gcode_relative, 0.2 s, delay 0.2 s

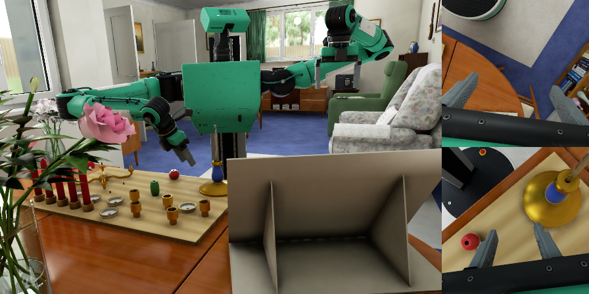R 427 -100 112, -31 35 -88, 75 66 0, 55. L 352 406 344, 0 0 -100, 0 100 0, 110. Base. Camera 1427 134 427, -96 -11 -26, -10 99 -5

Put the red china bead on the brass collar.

T1 G91 G1 X-22.4 Y-32.2 Z-10.9
